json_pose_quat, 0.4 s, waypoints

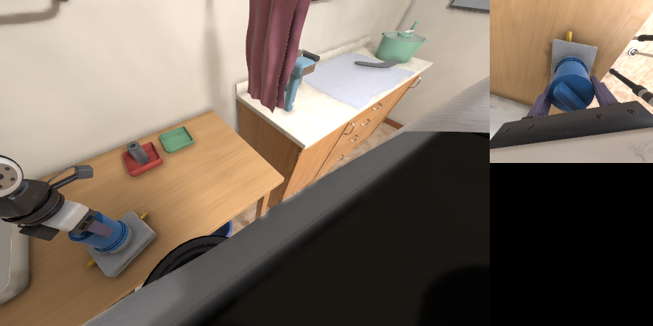R 530 214 150, 0 0 -100, -70 -72 0, 69. Base. Camera 234 -39 561, 53 -32 -79, -52 -85 0
{"arm": {"position": [0.530, 0.214, 0.150], "rotation": [0.000, 0.926, -0.377, 0.001], "gripper": 0.069}, "base": [0.000, 0.000, 0.000]}

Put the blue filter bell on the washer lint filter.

{"arm": {"position": [0.530, 0.214, 0.146], "rotation": [0.001, 0.767, -0.642, 0.000], "gripper": 0.059}, "base": [0.000, 0.000, 0.001]}
